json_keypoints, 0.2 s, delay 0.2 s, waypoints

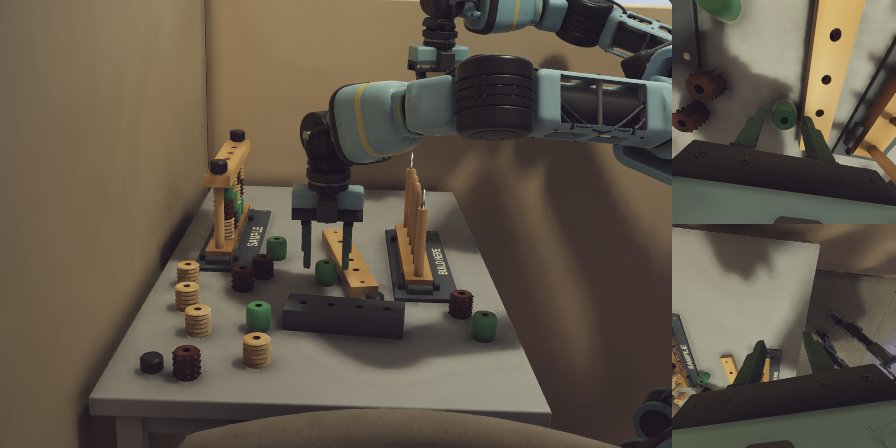R 606 -20 221, 0 1 -100, -65 -76 -1, 50. L 566 438 40, 0 0 -100, -86 -52 0, 50. Base. Camera -85 1475 504, 50 -81 -31, -85 -53 3
{"right": {"points": [605.2, -20.8, 341.1, 628.3, 6.7, 221.3, 582.8, -47.0, 220.9]}, "left": {"points": [566.5, 437.5, 160.1, 536.6, 419.7, 40.0, 596.4, 455.9, 40.1]}, "base": [0.0, 0.0, 0.000]}

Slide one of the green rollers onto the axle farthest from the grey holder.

{"right": {"points": [604.7, -20.3, 341.1, 628.2, 6.6, 221.3, 582.9, -47.2, 221.0]}, "left": {"points": [566.7, 437.9, 160.1, 548.6, 426.7, 40.1, 584.4, 448.5, 40.0]}, "base": [-0.4, -0.2, 0.001]}
